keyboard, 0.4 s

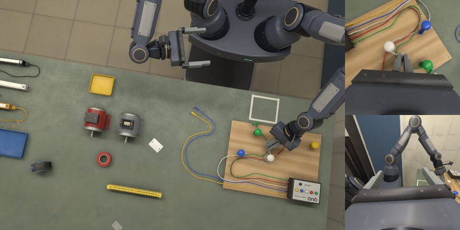R 103 905 371, 99 7 10, 10 -5 -99, 110. L 402 1176 41, -39 84 -38, -71 0 71, 6. Base. Camera 2056, -1 99 15, 100 1 0

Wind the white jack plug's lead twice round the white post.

R> a1 L> a35 f5 s57 k1 j1 x6
